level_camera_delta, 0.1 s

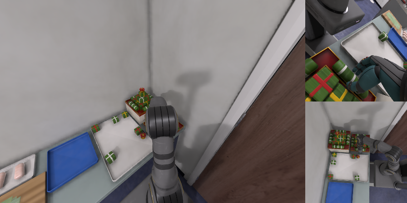R 7 581 455, 29 93 24, -71 37 -60, 30, tips 13 18 104, 18 60 105, 3 61 105. Base. Camera 620, 0 59 80, 100 0 0

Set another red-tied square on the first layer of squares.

R499490499500500500501t500500500i500500500m500500500 B500500500
